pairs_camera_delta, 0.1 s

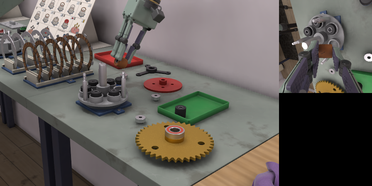R -42 -103 1010, -41 90 10, 75 27 61, 25. Base. Camera 417, 1 -93 -38

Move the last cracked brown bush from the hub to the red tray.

position x=-6 y=-25 z=+52 rotation rx=+1.6 ry=+1.0 rz=-2.3 grip=-8 | base forward=+0 left=+0 turn_left=+0.0
